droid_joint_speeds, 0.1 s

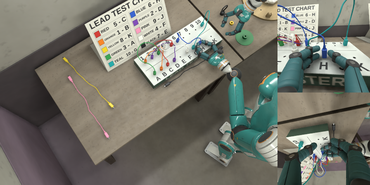R joints 70 85 -64 114 102 -48 -118, 468 -227 118, 20 47 -86, -92 39 0, 35, tips 0 -27 145, 12 26 147, -12 25 146. L joints 25 -8 -41 89 -71 -40 153, 525 -99 70, 98 -19 -7, -20 -98 -9, 20, tips 0 19 145, 12 -18 146, -12 -18 146. Torso joints 456. Base. Camera 327 643 1351, 21 -24 -95, -77 -64 0

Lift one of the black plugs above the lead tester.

[0.00, 0.00, 0.00, 0.00, 0.00, 0.00, 0.00, 0.72, 0.000, 0.000, 0.000, 0.000, 0.000, 0.000, 0.000, 0.000, 0.000, -0.20, 0.04, -0.10, 0.28, 0.04, -0.05, -0.16, 0.83, 0.000, 0.000, 0.000, 0.000, 0.000, 0.000, 0.000, 0.000, 0.000, 0.000, 0.000, 0.000, 0.00]
